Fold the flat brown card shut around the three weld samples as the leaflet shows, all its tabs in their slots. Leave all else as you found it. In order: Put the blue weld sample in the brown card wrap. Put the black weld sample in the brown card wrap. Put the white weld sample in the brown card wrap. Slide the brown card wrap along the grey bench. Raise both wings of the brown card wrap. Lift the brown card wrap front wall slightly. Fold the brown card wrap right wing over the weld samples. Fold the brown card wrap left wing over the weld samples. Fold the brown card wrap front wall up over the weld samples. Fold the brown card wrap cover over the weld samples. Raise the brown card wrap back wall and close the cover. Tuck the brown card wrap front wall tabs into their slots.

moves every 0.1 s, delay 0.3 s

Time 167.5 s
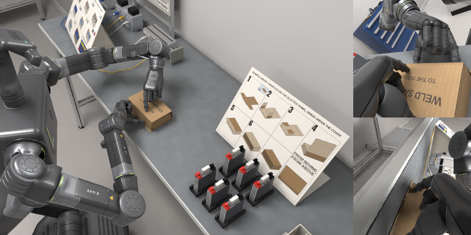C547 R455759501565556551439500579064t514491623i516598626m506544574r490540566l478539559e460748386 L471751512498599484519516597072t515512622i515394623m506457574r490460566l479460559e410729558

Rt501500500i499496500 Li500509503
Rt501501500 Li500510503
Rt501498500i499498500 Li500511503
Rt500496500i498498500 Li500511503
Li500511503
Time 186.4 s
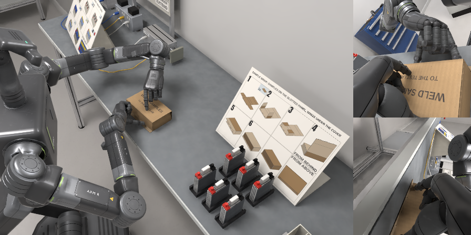C547 R454759500564556553436500577071t515488623i515605624m506544574r490540566l478539559e460747384 L471750513497598482519518596064t518509622i515403626m506457574r490460566l479460559e410729558

Li500502500
Li500501500
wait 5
Lt499500500
Li501501500
hold
Lt499501501
Lt498503501
Li500502501
Lt499502500
Li500503501
hold
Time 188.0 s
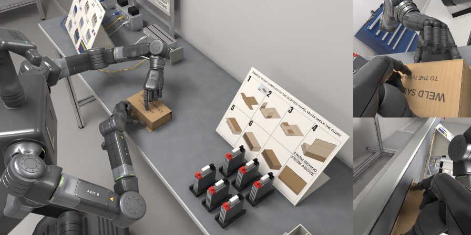C547 R454759500564556553436500577071t515488623i515605624m506544574r490540566l478539559e460747384 L471750513497598482519518596067t516511623i516402625m506457574r490460566l479460559e410729558

Li500502500
hold
Li500501500
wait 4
Li500502501
hold
Li500503500
Li500502500
Li500501500
hold
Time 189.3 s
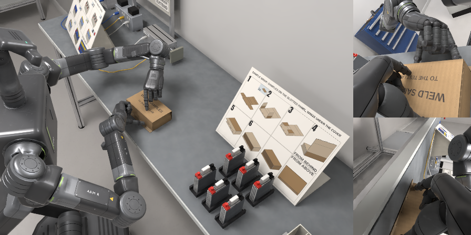C547 R454759500564556553436500577071t515488623i515605624m506544574r490540566l478539559e460747384 L471750513497598482519518596068t516512623i515402626m506457574r490460566l479460559e410729558

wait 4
Li500502500
hold
hold
hold
Li501503501
hold
Li501504501
Li500504501
Li500504501
L501493502i500504501
L503486506
L503486505i500499500
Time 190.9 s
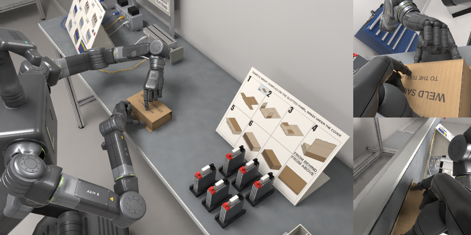C547 R454759500564556553436500577071t515488623i515605624m506544574r490540566l478539559e460747384 L471750513497598482519518596068t516512623i516403626m506457574r490460566l479460559e410729558

Li500491498
L500498499i500489497
hold
hold
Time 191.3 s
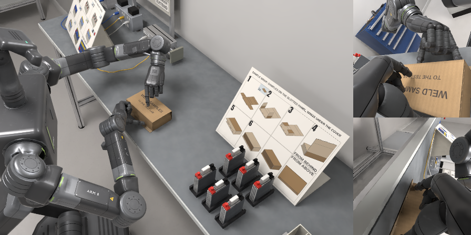C547 R454759500564556553436500577071t515488623i515605624m506544574r490540566l478539559e460747384 L472747515497598482519518596068t516512623i516403626m506457574r490460566l479460559e411727558

Li500498500
hold
hold
hold
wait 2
